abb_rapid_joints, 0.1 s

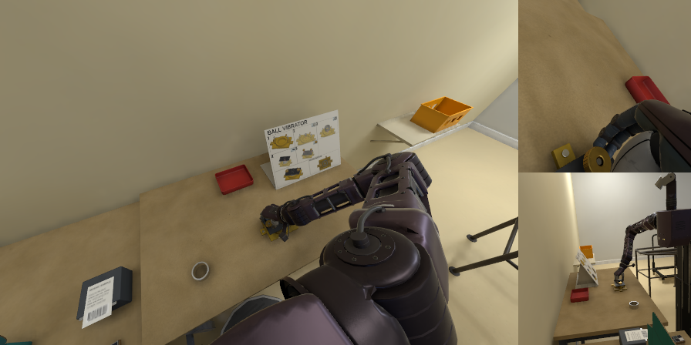R joints 43 73 -100 117 -5 -32 81, 343 -250 63, 0 0 -100, 94 33 0, 23, tips 13 20 104, 19 56 105, 5 55 105, -9 34 55, -18 33 50. Torso joints 847. Base. Head -34 49. Camera 115 -48 716, 55 -37 -75, -56 -83 0
MoveAbsJ [43.4,73.3,-100.2,116.6,-4.9,-31.8,80.9], vmax, fine, tool0;
g_MoveTo 22.6;
Set_thumb [12.7,20.2,104.2];
Set_index [19.5,55.7,105.1];
Set_middle [5.0,55.3,105.2];
Set_ring [-8.7,34.3,55.0];
Set_little [-18.1,32.8,49.7];
Set_torso [847.3];
Set_base [0.0,0.0,0.0];
Set_head [-34.4,48.6];

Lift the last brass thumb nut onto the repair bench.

MoveAbsJ [43.7,73.4,-100.4,116.5,-4.7,-31.1,80.3], vmax, fine, tool0;
g_MoveTo 6.9;
Set_thumb [13.7,29.7,102.5];
Set_index [19.1,51.4,104.5];
Set_middle [5.2,50.8,103.5];
Set_ring [-8.7,34.3,53.1];
Set_little [-17.1,32.8,47.8];
Set_base [0.0,-0.2,0.0];
Set_head [-34.2,48.6];
